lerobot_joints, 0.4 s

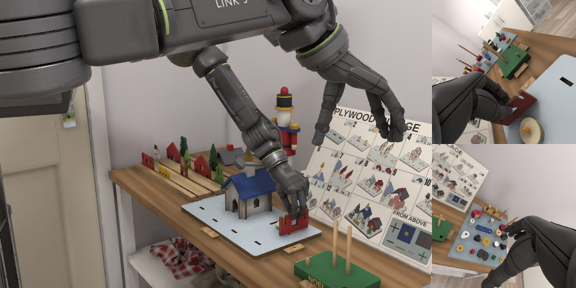R joints 66 84 -60 111 72 -63 29, 500 -401 1117, 0 0 -100, 100 0 0, 81, tips 13 -10 103, 18 89 104, 3 90 105, -11 90 102, -24 88 86. L joints 82 6 -144 61 39 10 54, 571 -2 823, 15 -3 -99, -34 94 -8, 0, tips 12 -33 104, 18 -46 105, 5 -47 105, -8 -36 47, -18 -35 43. Torso joints 816. Base. Camera 203 -954 1280, 19 94 -27, 98 -21 -4
{"right_j1.pos": 65.5, "right_j2.pos": 84.1, "right_j3.pos": -60.3, "right_j4.pos": 110.8, "right_j5.pos": 72.4, "right_j6.pos": -62.9, "right_j7.pos": 29.4, "right_grip.pos": 100, "right_thumb_x.pos": 12.6, "right_thumb_y.pos": -10.4, "right_thumb_z.pos": 103.3, "right_index_x.pos": 17.7, "right_index_y.pos": 89.0, "right_index_z.pos": 104.3, "right_middle_x.pos": 3.3, "right_middle_y.pos": 89.6, "right_middle_z.pos": 105.3, "right_ring_x.pos": -10.5, "right_ring_y.pos": 89.9, "right_ring_z.pos": 102.2, "right_little_x.pos": -23.6, "right_little_y.pos": 87.9, "right_little_z.pos": 85.8, "left_j1.pos": 82.1, "left_j2.pos": 6.0, "left_j3.pos": -143.8, "left_j4.pos": 61.4, "left_j5.pos": 39.1, "left_j6.pos": 9.5, "left_j7.pos": 54.1, "left_grip.pos": 0, "left_thumb_x.pos": 12.0, "left_thumb_y.pos": -33.4, "left_thumb_z.pos": 104.3, "left_index_x.pos": 18.5, "left_index_y.pos": -46.2, "left_index_z.pos": 105.3, "left_middle_x.pos": 5.2, "left_middle_y.pos": -46.6, "left_middle_z.pos": 104.8, "left_ring_x.pos": -8.3, "left_ring_y.pos": -35.9, "left_ring_z.pos": 46.6, "left_little_x.pos": -18.4, "left_little_y.pos": -34.8, "left_little_z.pos": 42.8, "t1.pos": 815.8, "forward.pos": 0.0, "left.pos": 0.0, "turn_left.pos": 0.0}

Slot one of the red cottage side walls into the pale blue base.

{"right_j1.pos": 65.6, "right_j2.pos": 84.0, "right_j3.pos": -60.2, "right_j4.pos": 110.7, "right_j5.pos": 72.4, "right_j6.pos": -63.0, "right_j7.pos": 29.3, "right_grip.pos": 100, "right_thumb_x.pos": 12.5, "right_thumb_y.pos": -10.3, "right_thumb_z.pos": 103.3, "right_index_x.pos": 17.8, "right_index_y.pos": 89.0, "right_index_z.pos": 104.3, "right_middle_x.pos": 3.3, "right_middle_y.pos": 89.6, "right_middle_z.pos": 105.3, "right_ring_x.pos": -10.6, "right_ring_y.pos": 89.9, "right_ring_z.pos": 102.2, "right_little_x.pos": -23.7, "right_little_y.pos": 87.8, "right_little_z.pos": 85.8, "left_j1.pos": 80.1, "left_j2.pos": 5.8, "left_j3.pos": -142.8, "left_j4.pos": 58.9, "left_j5.pos": 34.1, "left_j6.pos": 10.0, "left_j7.pos": 57.8, "left_grip.pos": 0, "left_thumb_x.pos": 16.3, "left_thumb_y.pos": -59.1, "left_thumb_z.pos": 92.5, "left_index_x.pos": 17.2, "left_index_y.pos": -32.1, "left_index_z.pos": 99.3, "left_middle_x.pos": 4.3, "left_middle_y.pos": -34.6, "left_middle_z.pos": 98.9, "left_ring_x.pos": -8.4, "left_ring_y.pos": -35.2, "left_ring_z.pos": 47.1, "left_little_x.pos": -18.0, "left_little_y.pos": -34.4, "left_little_z.pos": 43.6, "t1.pos": 815.2, "forward.pos": 0.0, "left.pos": 0.0, "turn_left.pos": 0.0}
